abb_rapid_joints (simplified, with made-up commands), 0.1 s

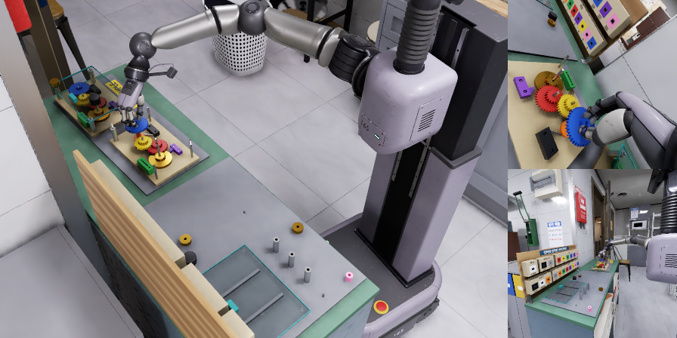R joints 111 63 52 55 -41 -56 -56, 567 -430 88, 0 0 -100, 86 52 0, 10, tips 13 27 104, 20 49 105, 5 50 105, -8 36 47. Torso joints 656. Base. Camera 845 648 1054, -35 -58 -74, -85 52 0
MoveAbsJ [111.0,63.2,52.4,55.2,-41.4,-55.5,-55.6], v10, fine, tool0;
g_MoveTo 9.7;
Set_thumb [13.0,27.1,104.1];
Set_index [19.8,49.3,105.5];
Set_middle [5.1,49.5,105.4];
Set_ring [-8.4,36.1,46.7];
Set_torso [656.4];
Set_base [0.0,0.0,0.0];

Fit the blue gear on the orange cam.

MoveAbsJ [111.1,63.8,52.4,56.2,-41.5,-54.3,-55.3], v40, fine, tool0;
g_MoveTo 0.0;
Set_thumb [14.0,38.9,100.2];
Set_index [18.6,43.4,103.4];
Set_middle [4.9,42.8,102.5];
Set_ring [-8.3,36.1,46.6];
Set_base [0.0,-0.1,0.0];
